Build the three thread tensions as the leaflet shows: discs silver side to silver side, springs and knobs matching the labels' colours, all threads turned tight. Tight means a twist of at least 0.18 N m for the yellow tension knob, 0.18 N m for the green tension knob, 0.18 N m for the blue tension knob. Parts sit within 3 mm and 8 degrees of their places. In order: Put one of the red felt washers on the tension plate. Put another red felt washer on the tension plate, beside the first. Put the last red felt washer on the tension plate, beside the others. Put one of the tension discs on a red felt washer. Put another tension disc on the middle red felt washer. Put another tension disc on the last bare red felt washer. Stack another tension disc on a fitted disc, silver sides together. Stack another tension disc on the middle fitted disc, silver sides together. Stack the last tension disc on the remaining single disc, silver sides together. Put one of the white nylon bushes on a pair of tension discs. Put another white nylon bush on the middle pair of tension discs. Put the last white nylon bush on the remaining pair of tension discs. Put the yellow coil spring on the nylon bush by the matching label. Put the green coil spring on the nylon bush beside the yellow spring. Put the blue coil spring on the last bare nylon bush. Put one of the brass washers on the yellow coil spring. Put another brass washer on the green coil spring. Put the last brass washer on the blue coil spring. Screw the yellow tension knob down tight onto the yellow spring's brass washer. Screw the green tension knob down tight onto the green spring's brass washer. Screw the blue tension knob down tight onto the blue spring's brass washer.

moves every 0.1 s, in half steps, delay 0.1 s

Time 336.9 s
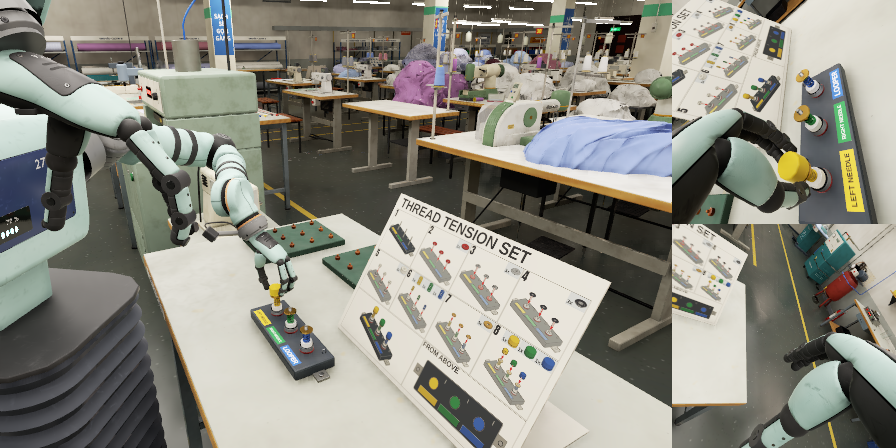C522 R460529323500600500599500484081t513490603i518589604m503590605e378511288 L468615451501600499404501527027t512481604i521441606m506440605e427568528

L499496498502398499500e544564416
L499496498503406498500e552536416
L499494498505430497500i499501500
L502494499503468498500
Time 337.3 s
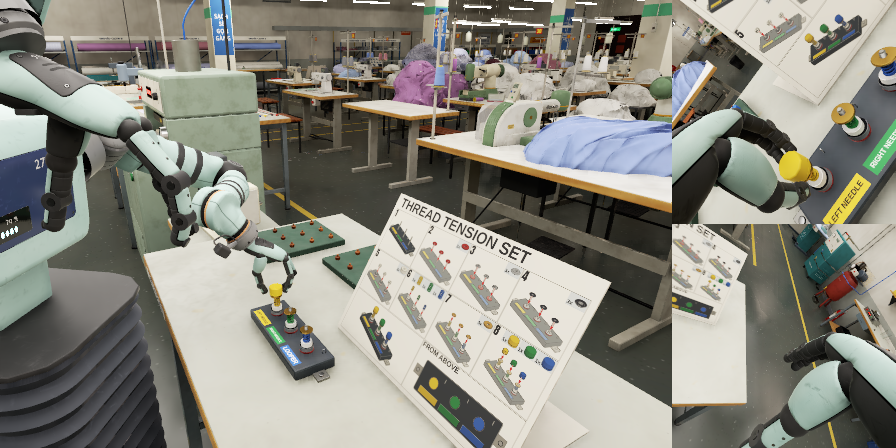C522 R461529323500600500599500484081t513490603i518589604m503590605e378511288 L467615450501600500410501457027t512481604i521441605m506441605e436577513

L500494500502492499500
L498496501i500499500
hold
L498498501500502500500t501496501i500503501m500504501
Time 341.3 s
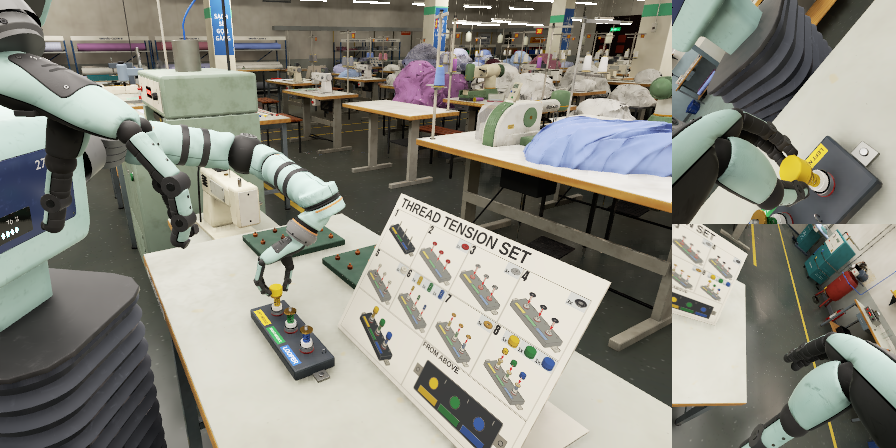C522 R461529323500600500599500484081t513490603i518589604m503590605e378511288 L468615450497600499582503558024t512480605i520443605m506444606e443559515

L499496503499394498500t501502499
L499496503500394500500m500498499
L498498501500394500500t500501500
L500498500499394498500
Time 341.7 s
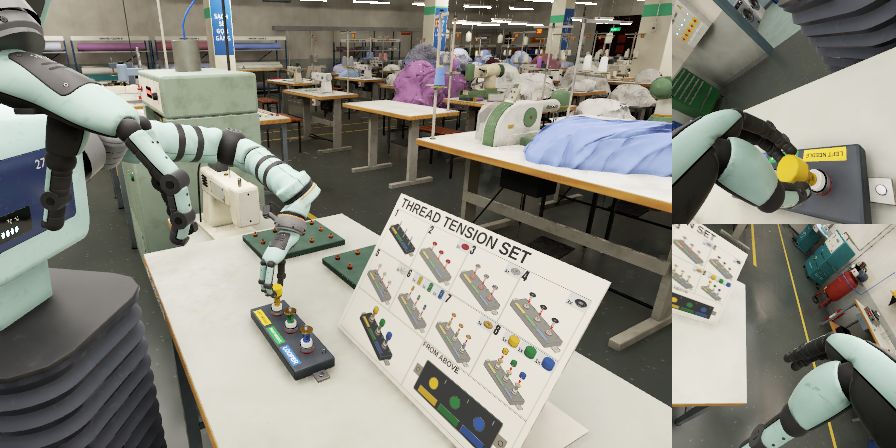C522 R460529323500600500599500484081t513490603i518589604m503590605e378511288 L468615450499600499516501599028t513482604i520441605m506441605e431557529

L498496501498398497500
L496494501496402498500m500501500
L494494499497402499500e476518514
L496496498497398499500
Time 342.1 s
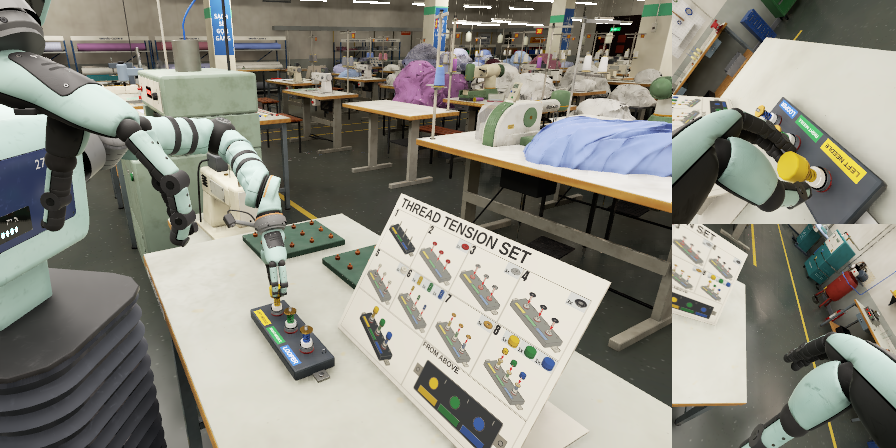C522 R460529323500600500599500484081t513490603i518589604m503590605e378511288 L467615451500600500445500583028t513482605i520441605m506440605e424555535

L501496497498394497500m500501500
L502494499499392496500m500502500
L499492498499392496500m500501500
L499494498499394496500m500499500
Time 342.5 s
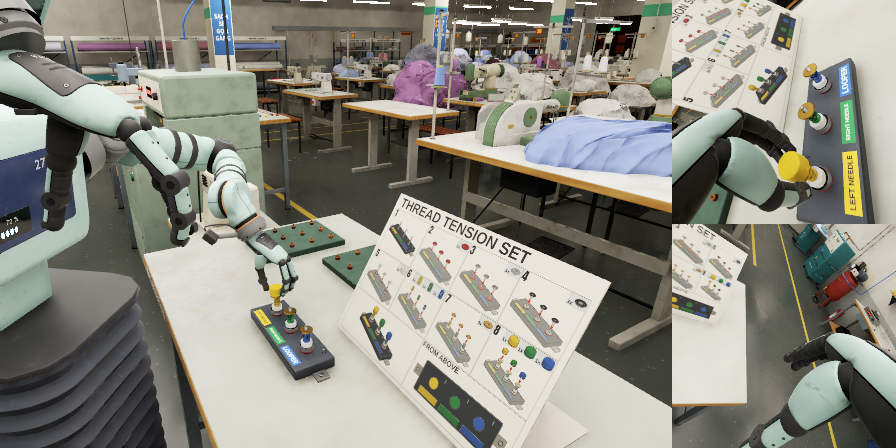C522 R461529323500600500599500484081t513490603i518589604m503590605e378511288 L468615451501600500402501518028t513482605i520441605m506442605e427569528

L499494498501402497500
L497494499501410497500e539546420
L498494497502428496500e545510438
L501494497502462496500
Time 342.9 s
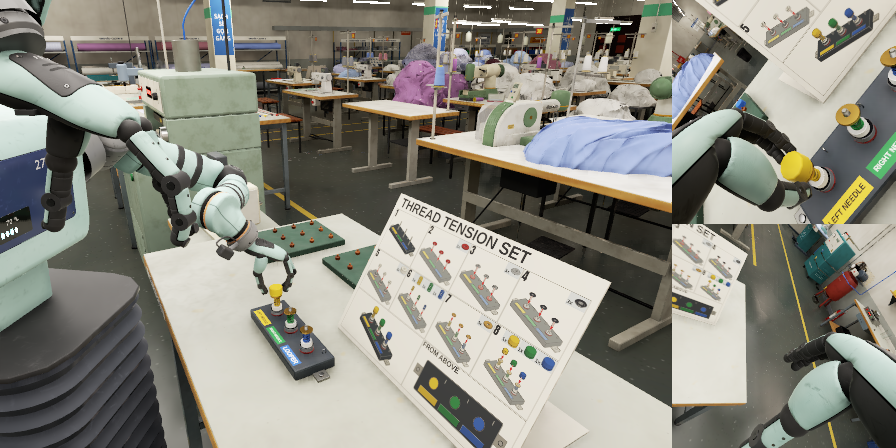C522 R461529323500600500599500484081t513490603i518589604m503590605e378511288 L468615450502600501411502454028t513482605i520441605m506440605e435578513

L500496500
hold
hold
L498496501500504500500t500495500i500504500m500505500
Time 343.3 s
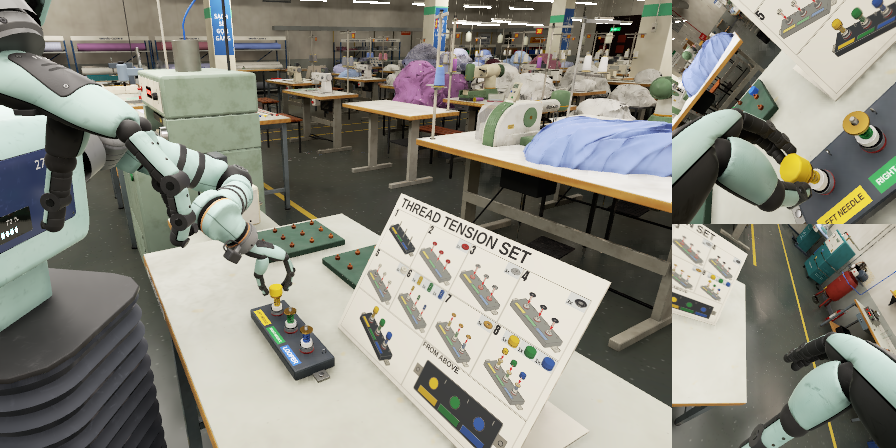C522 R460529323500600500599500484081t513490603i518589604m503590605e378511288 L468615450502600502414503450028t513482605i520441605m506440605e437577512

L498498501500510500500i500505500
L498498501498520501500t500495500m500505500
L497498502498534501500t501490498i499503499m499503499
L497498502499562498500t502477492i498510497m499509496
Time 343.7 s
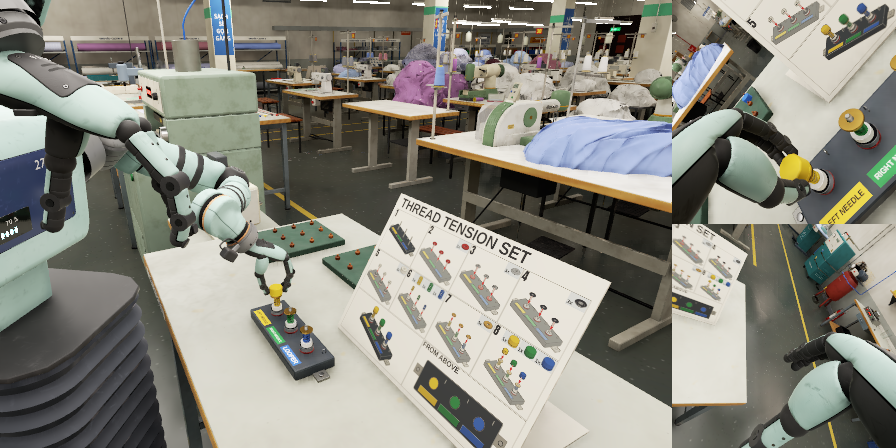C522 R461529323500600500599500484081t513490603i518589604m503590605e378511288 L468615450501600501407502464021t513478605i520444605m506445605e433579515

L498498501499586498500t503468485i498515494m499513493
L498496501499598498500t502472488i498514495m500511495
L500496500499600498500i498516495m500513495
L500496500497600499500t502474490m500513495e474422554
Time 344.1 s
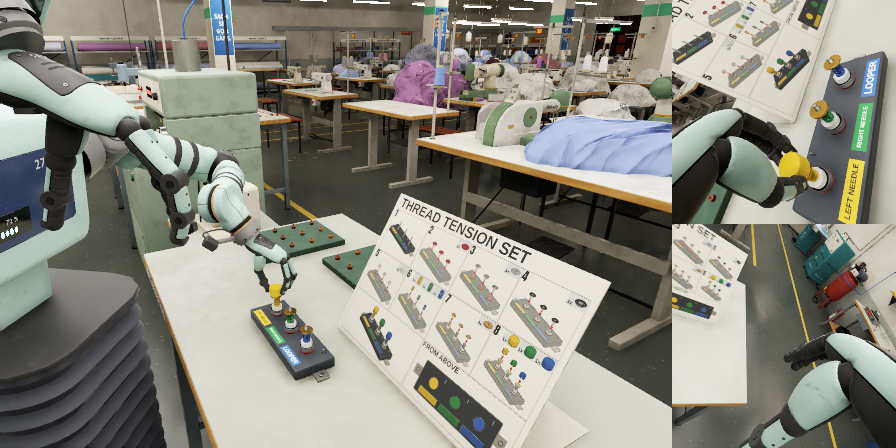C522 R460529323500600500599500484081t513490603i518589604m503590605e378511288 L468615450502600500405502532017t513475604i519444605m505446604e425568530

L497496499498600501500t502476491i499514496m500512496
L497498499498598501500t502480493i499511497m500509497
L496498501498598501500t502484495i499509497m500508497
L498496501498596501500t503487496i499507498m499506497
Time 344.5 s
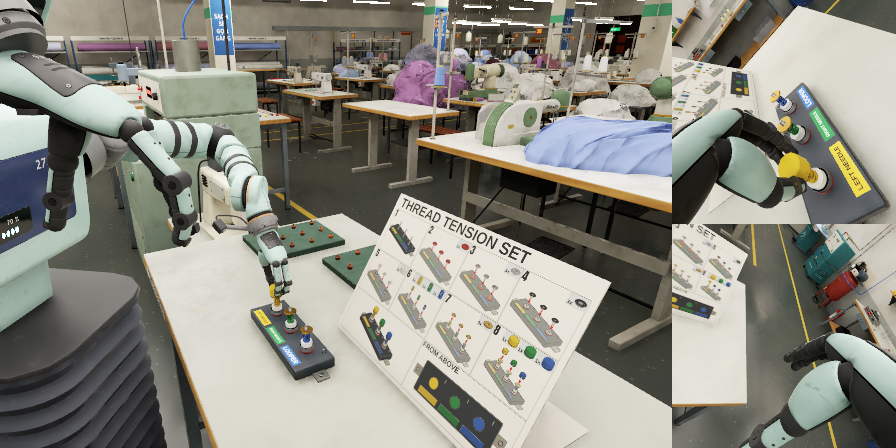C522 R461529323500600500599500484081t513490603i518589604m503590605e378511288 L468615450501600499453501588018t511475604i520445605m506445605e425553535

L498496501498596501500t503490497i499506498m500505498
L497496499498598501500t502491497m500505498
L497496499498600501500t501488497i499509498m500507498
L496496501498598501500t502480493i499512496m500510496
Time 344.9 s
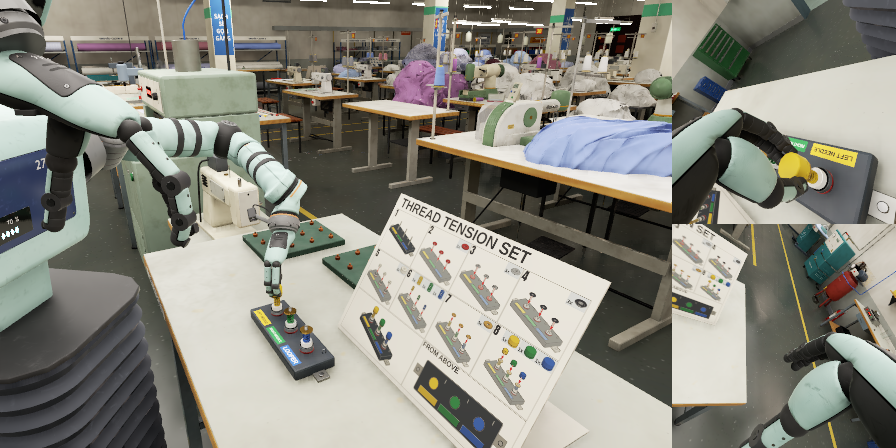C522 R461529323500600500599500484081t513490603i518589604m503590605e378511288 L468615450499600498525502597019t512476604i520444605m505445605e432556528

L496496501500598500500t503476491i498514496m499512495
L496496501500598500500t504477492
L496496501502598499500t505478492i498512496
L496496501502598499500t505479492m500510496
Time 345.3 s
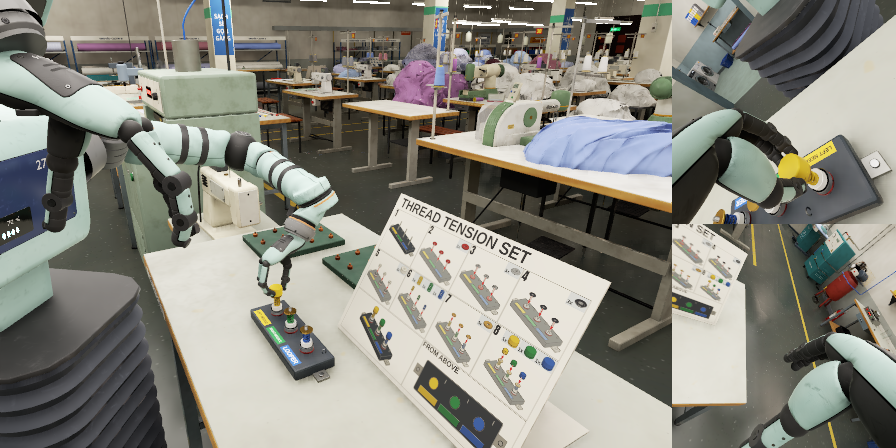C522 R461529323500600500599500484081t513490603i518589604m503590605e378511288 L468615450498600498584503554018t511476604i520445605m504446605e443559515

L495496503502592499500t504481494i499510497m501508497
L497496502502556499500t503482494i499508497m501506497
Lt503483495i499508498m501506498
L496496505502502499500t502486496i499507498m500504498
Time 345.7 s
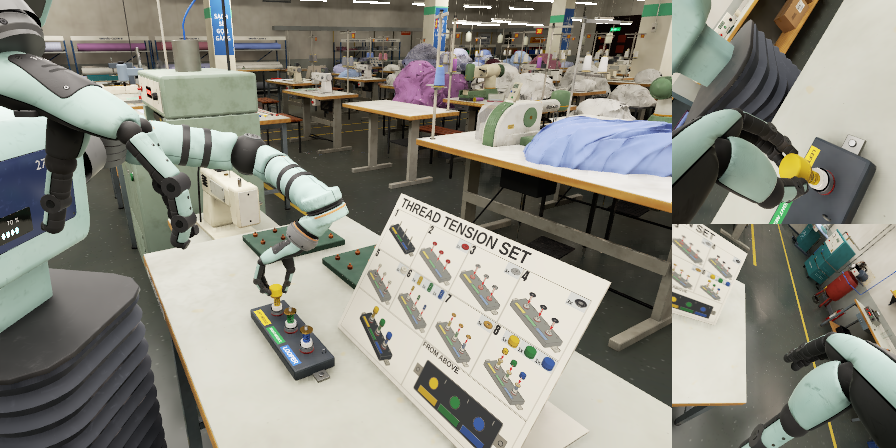C522 R461529322500600500599500484081t513490603i518589604m503590605e378511288 L468615450497600499599503513018t512477604i520445605m505446605e449558506

Lt502485496
L497498502500500500500t502486496
hold
hold
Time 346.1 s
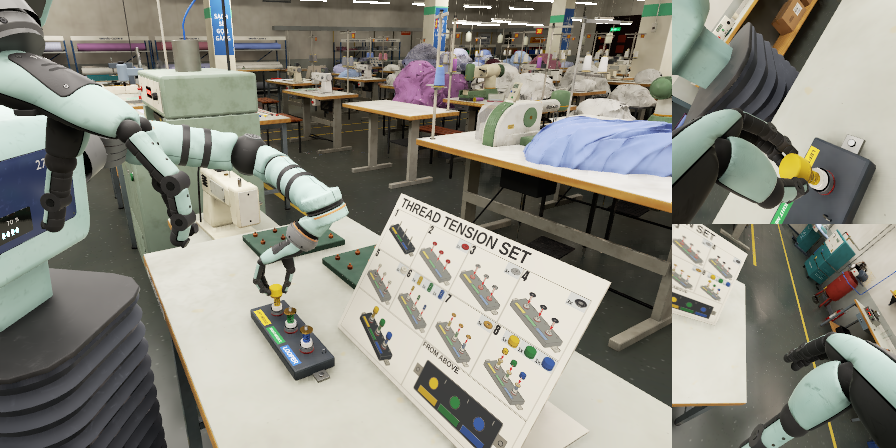C522 R461529323500600500599500484081t513490603i518589604m503590605e378511288 L468615450497600499599503512019t512477604i520445605m505446605e449558505

hold
L498498501500500500500
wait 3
L497496502t501487496i499507498
L496496505502494499500t501494498i499503499m500502499
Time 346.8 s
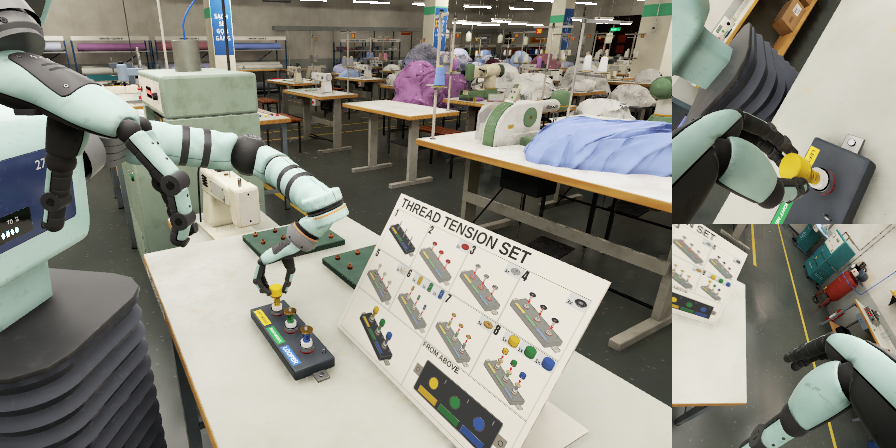C522 R461529323500600500599500484081t513490603i518589604m503590605e378511288 L468615450497600499599503512019t513477604i520445605m505446605e449558505

L496496505502484499500t501500500i500499500m500499500
L496496505502450499500t501501500
L496496505500416500500t501501500i500498500m500499500
L496498505500400500500t501501500i500498500m500498500
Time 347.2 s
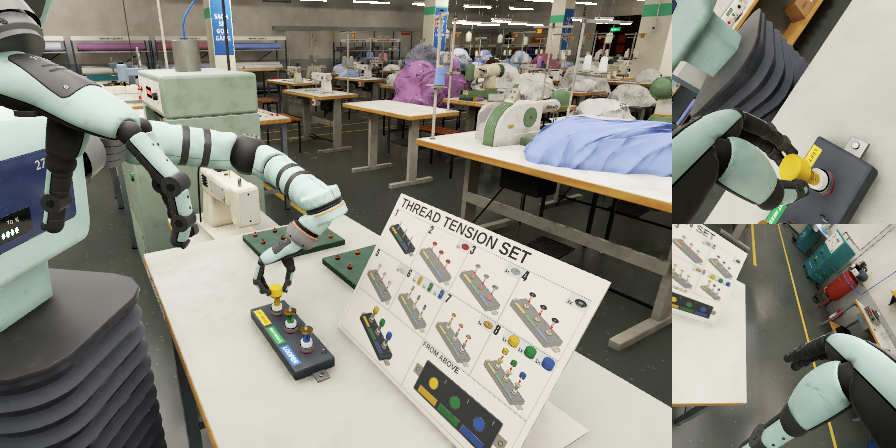C522 R461529322500600500599500484081t513490603i518589604m503590605e378511288 L468615450498600500592502538023t512480604i520444605m505444605e444559513

L498498504499396498500t500501500i500497500m500498500
L499496503497396499500m500498500
L500496500497398499500t500501500
L500498500499396498500
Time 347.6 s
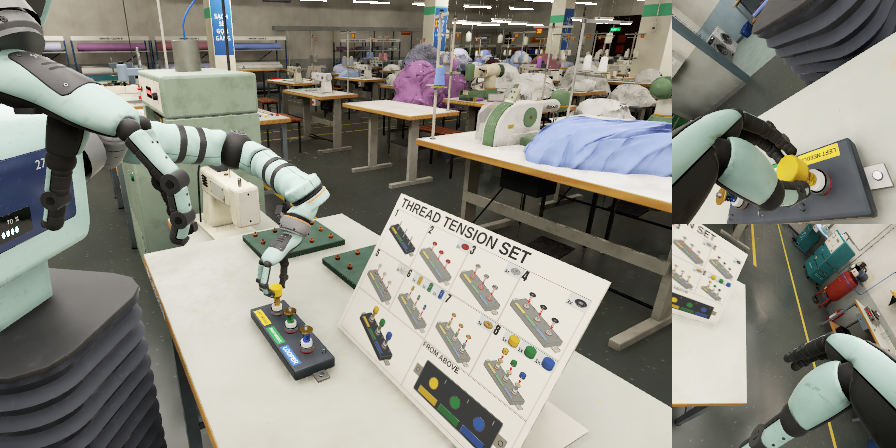C522 R460529323500600500599500484081t513490603i518589604m503590605e378511288 L468615451499600499540502592026t512480604i520441605m505441605e433558527

L498498501499396498500
L496496501497400499500
L494496499497402499500
L494496499497404499500
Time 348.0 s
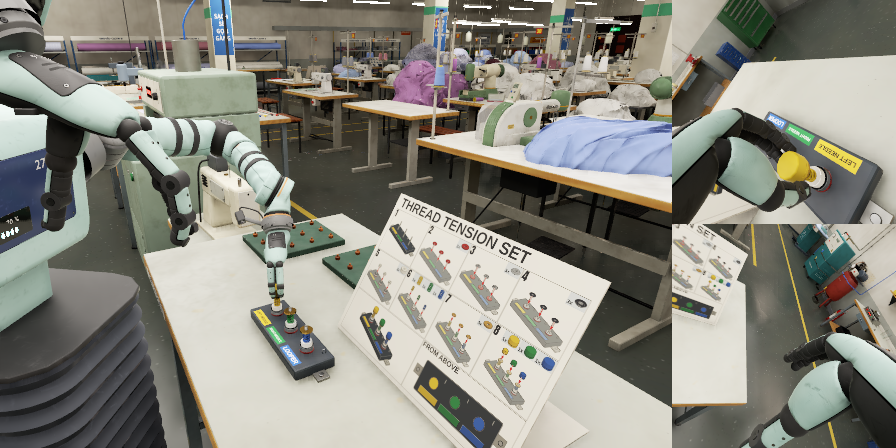C522 R460529323500600500599500484081t513490603i518589604m503590605e378511288 L468615451500600499465501594027t512481604i520441605m505441605e425553535

L496496498499402498500
L499496498498398497500
L502494499499396496500
L500494500501396497500
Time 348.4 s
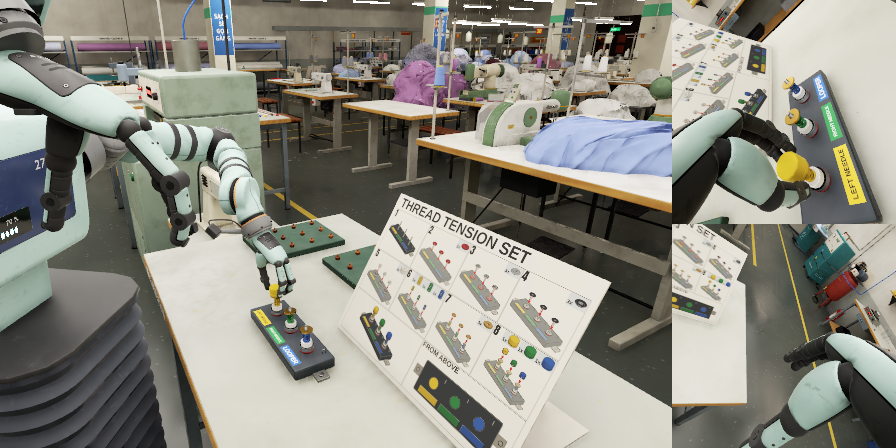C522 R460529323500600500599500484081t513490603i518589604m503590605e378511288 L468615451501600499410501544027t512481604i520440605m505441605e426564531

L499494498501398497500
L499496498501402497500
L497496499502406499500e544546416
L498494497503430498500m500499500
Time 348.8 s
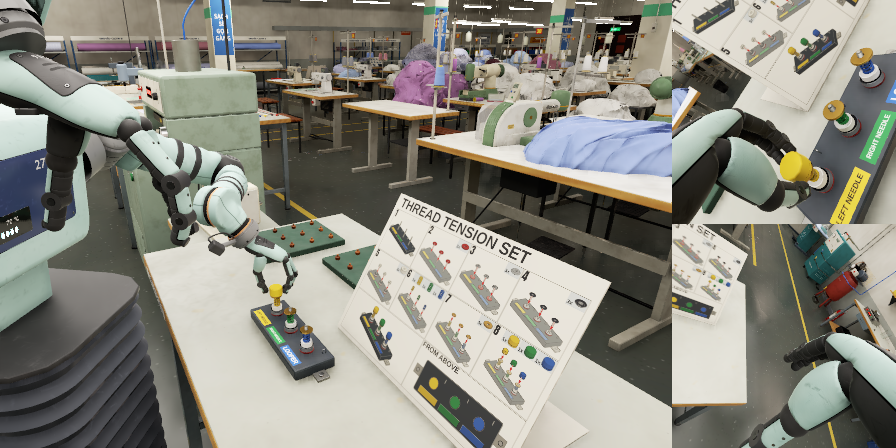C522 R461529323500600500599500484081t513490603i518589604m503590605e378511288 L468615451501600499404501471027t512481604i520441605m505441605e434577516

L501494497503468498500
L500496500502492499500
hold
hold
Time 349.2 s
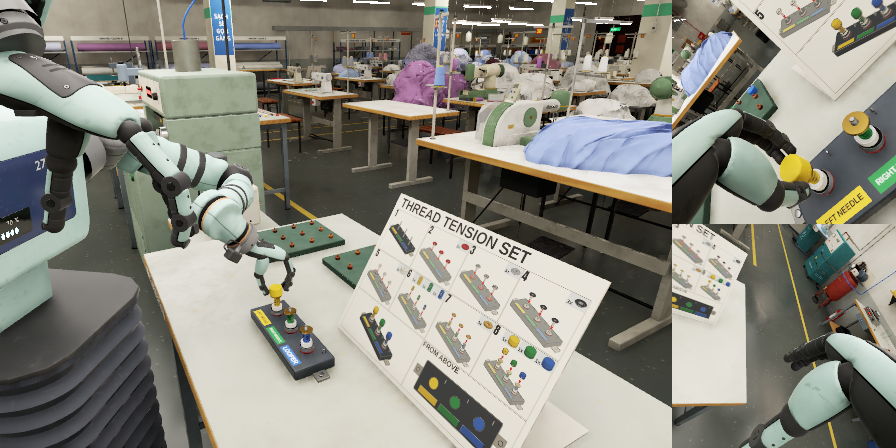C522 R461529323500600500599500484081t513490603i518589604m503590605e378511288 L468615450502600501413502450028t512481604i520441605m505440605e437577512

L498498501500504500500t500495500i500505500m500505500
L497498499500510500500
L498496501500520500500i500505500m500505500
L498496501500534500500t501494499i499502499m500502499
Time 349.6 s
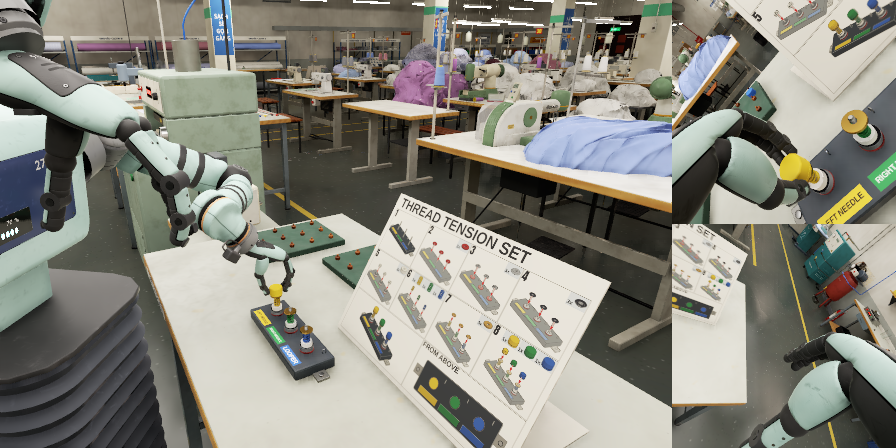C522 R461529323500600500599500484081t513490603i518589604m503590605e378511288 L468615450502600501411502455022t512478605i520444605m505444605e435578513

L497498502499560498500t502482494i499507497m500506497
L497498502499586498500t503471488i498513495m500511494
L499496503499598498500t502469486i498515495m499513494
L499496503499600498500t502470486i498516495m499514494
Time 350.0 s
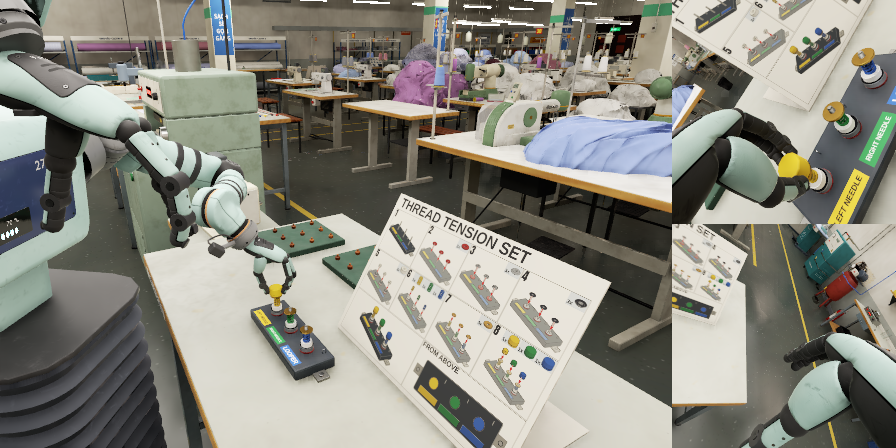C522 R460529323500600500599500484081t513490603i518589604m503590605e378511288 L468615450502600501400502504018t514475604i520445605m505445604e427571527

L499496503497600499500
L499496503498600501500t501472487i498515495
L498496501498598501500t500475489i498514495m500512495
L498496501498596501500t500478491i498512496m500511495
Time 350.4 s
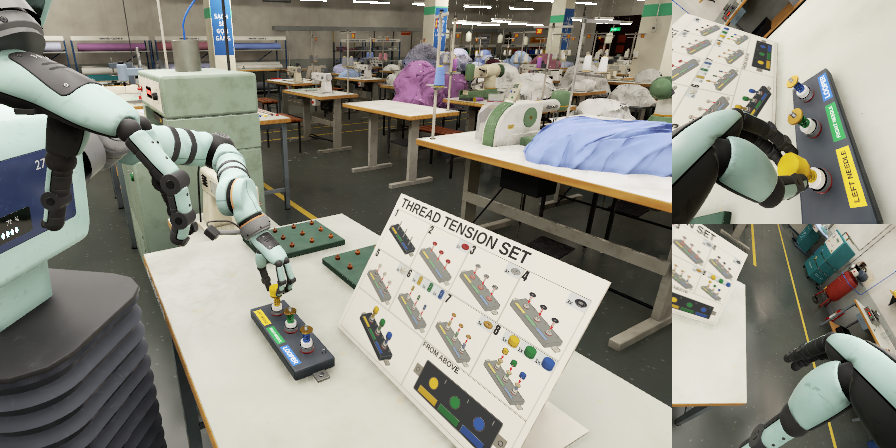C522 R461529323500600500599500484081t513490603i518589604m503590605e378511288 L468615450501600500431501572017t514474604i520445605m504444604e424557535

L499496503498596501500t500481493i498510497m500510496
L501496502497598499500t501483494i498509498m501509497
L500496500497598499500t500484495i498508498
L500496500498598501500t500485495m500508497
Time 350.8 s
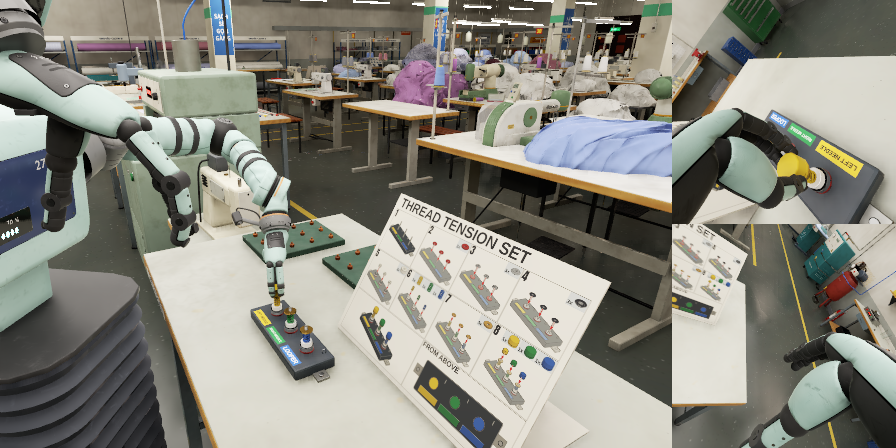C522 R460529323500600500599500484081t513490603i518589604m503590605e378511288 L468615451501600498497502600018t513475604i520445605m505444605e429555531

L500496500499598503500t500485495
L497496499501598502500
L497496499500600500500t501482494i499510497m500510496
L497496499500600500500t502479492i499511496m500511495
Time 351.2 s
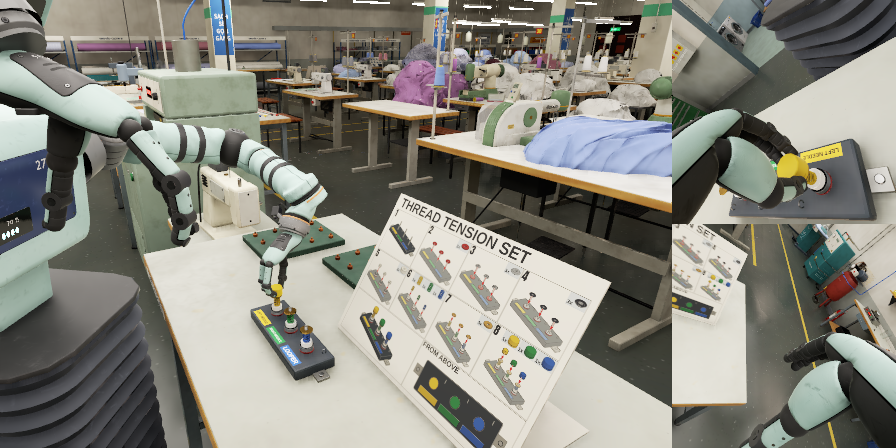C522 R461529323500600500599500484081t513490603i518589604m503590605e378511288 L468615451499600498565503576018t512475604i519445605m505444605e440559519

L497496499503598501500
L497496499503592501500t502476491i498512496m500513495
L496496501502558499500t502475490i498512496m500513495
L496496501t503474489i498513496
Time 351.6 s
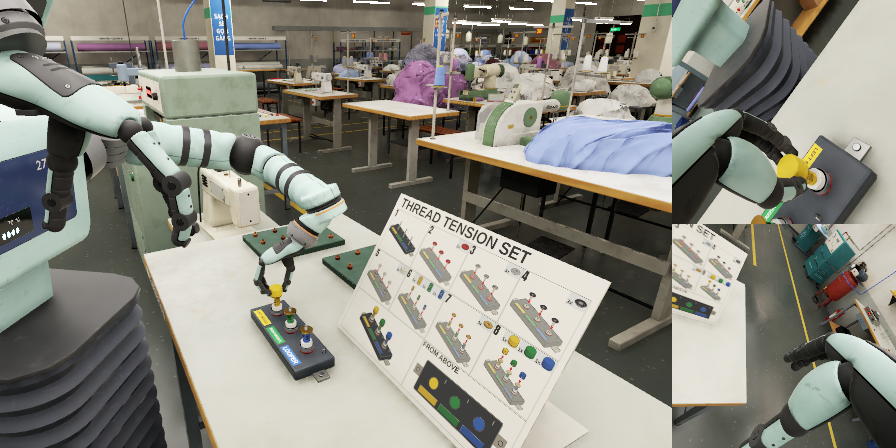C522 R461529323500600500599500484081t513490603i518589604m503590605e378511288 L468615450498600499598503518018t512476604i520446605m505445604e448558507

L496496501501504502500t502475490i498512496
Lt502476491i499511497m500511496
Lt502478492i499510497m500510496
Lt501484495i499507498m500507498
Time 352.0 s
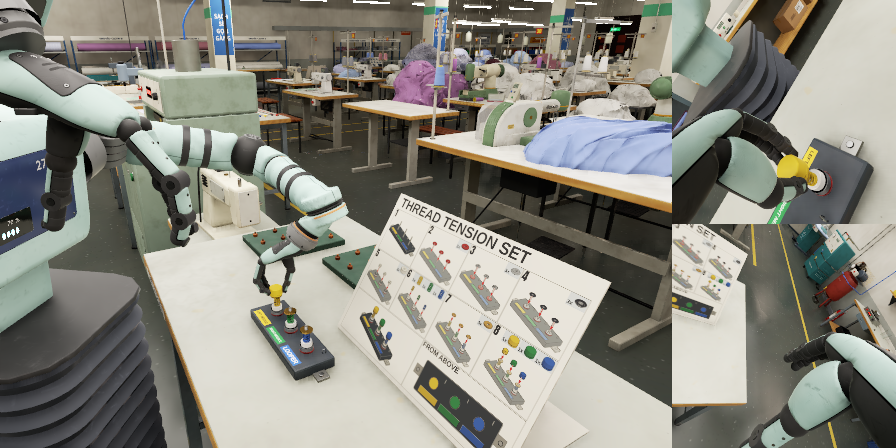C522 R461529323500600500599500484081t513490603i518589604m503590605e378511288 L468615450497600499599503514018t512476604i520446605m505445605e448558506

L496496501500496500500t500494499i499502499m500503499
L496496501500486500500t500501500i499499500m500500499
L496496501500452500500t500501500i499499500m500499500
L497496502500416500500t501501500i500498500m500498500
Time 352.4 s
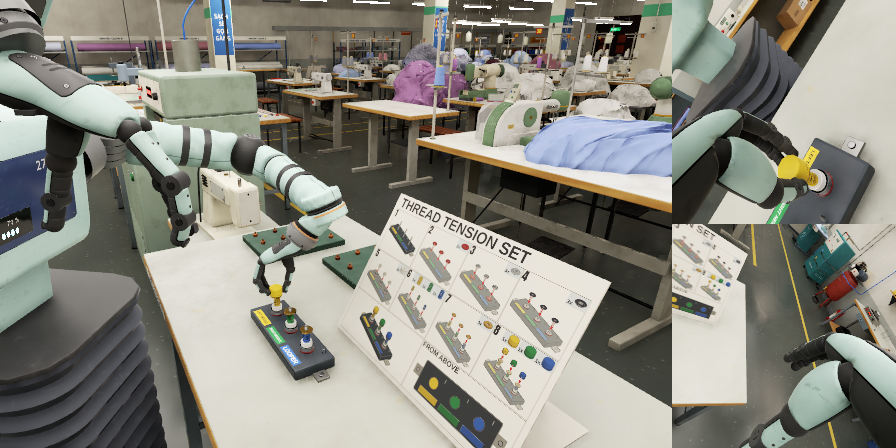C522 R461529323500600500599500484081t513490603i518589604m503590605e378511288 L468615450497600499597503523021t511479605i520445605m505444605e446559509

L498496501500402500500t501501500i500498500m500497500
L498498501500398500500i500497500m500497500e450494568
L499498503499396498500t501501499i500499500m500499500
L499496503497398499500t500501499
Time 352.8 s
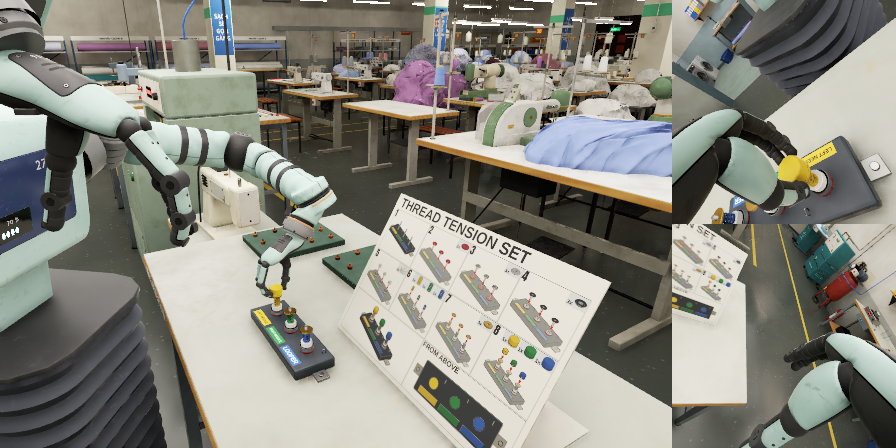C522 R460529323500600500599500484081t513490603i518589604m503590605e378510288 L468615450499600499556501583026t512480605i520442605m505441605e436558524

L497498502497398499500t500501500i500499500
L498498501499398498500
L498496501499400498500
L494496499497406499500e475496520
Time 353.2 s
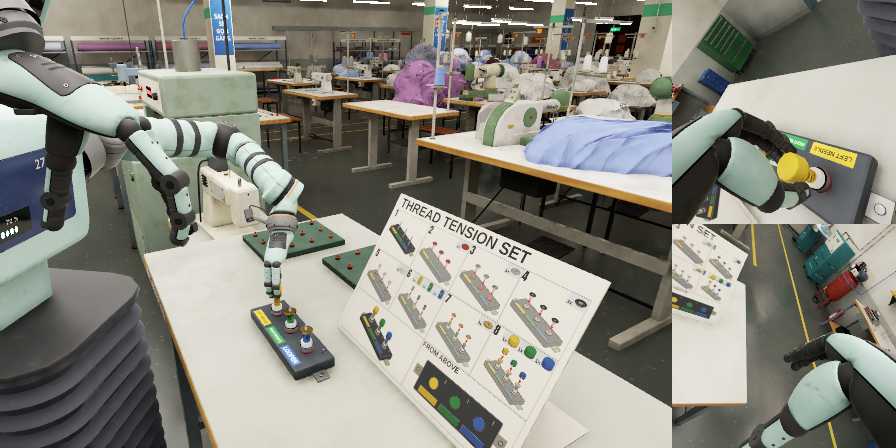C522 R460529323500600500599500484081t513490603i518589604m503590605e378511288 L468615451501600499482501598027t512481604i520441605m505441605e427552534

L493498497497406499500i500501500e477536509
L497498499497400499500
L501496502499396498500
L500494500501396497500
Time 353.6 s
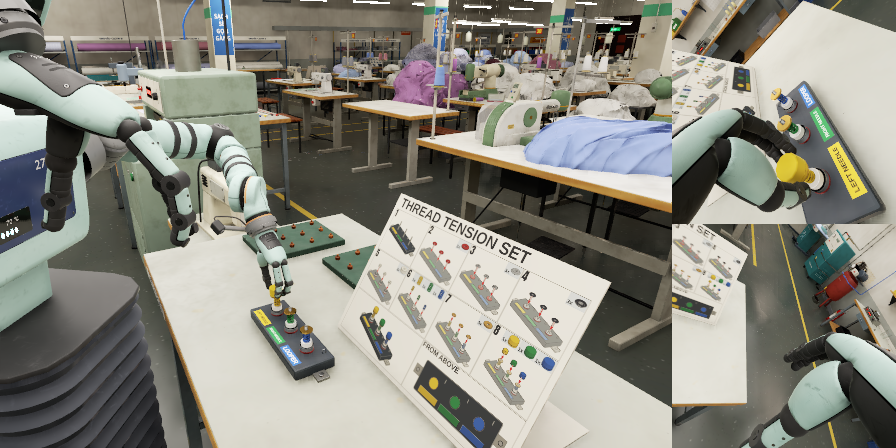C522 R460529323500600500599500484081t513490603i518589604m503590605e378511288 L468615450500600499421501561027t512481604i520441605m505441605e424562534

L500494500501396497500
L500496500501396497500
L499498498502400499500
L497498499504406499500e549540416
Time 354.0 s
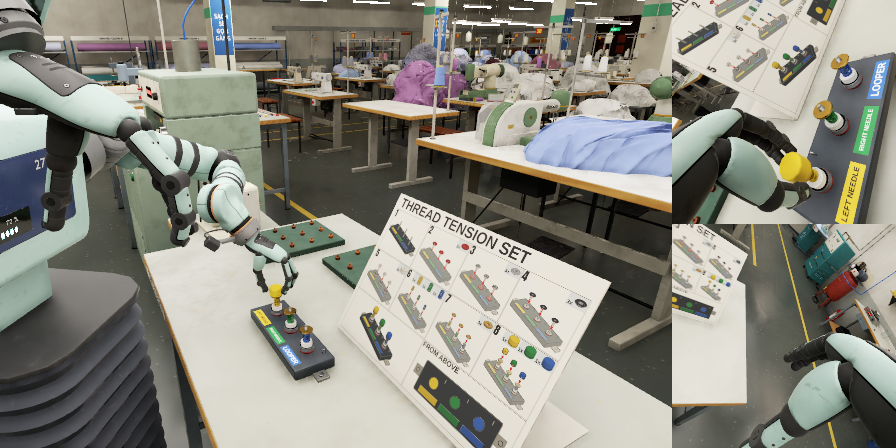C522 R461529323500600500599500484081t513490603i518589604m503590605e378511288 L468615450501600499401501488027t512481604i520441605m505441605e430577520

L499496498504432499500i500499500m500499500
L502494499503470498500
hold
L498496501502498499500t501500500
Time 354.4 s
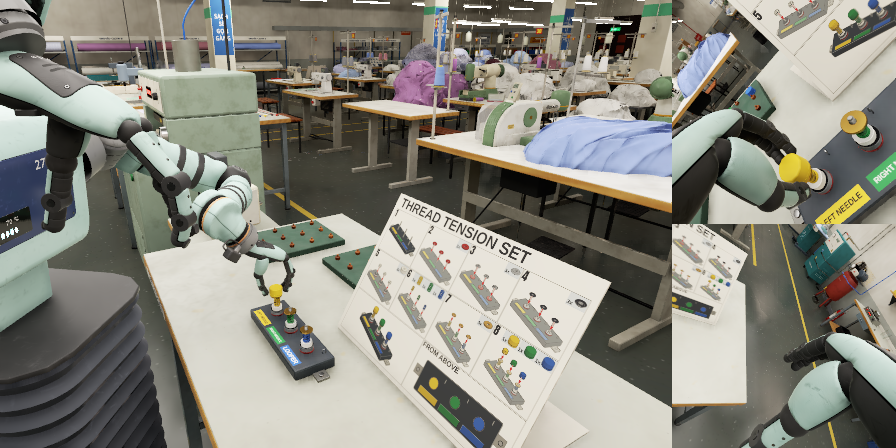C522 R461529323500600500599500484081t513490603i518589604m503590605e378511288 L468615450502600501413502450028t512481604i520441605m505441605e436578512

L498496501
hold
hold
L498498501500504500500t500495500i500505500m500504500
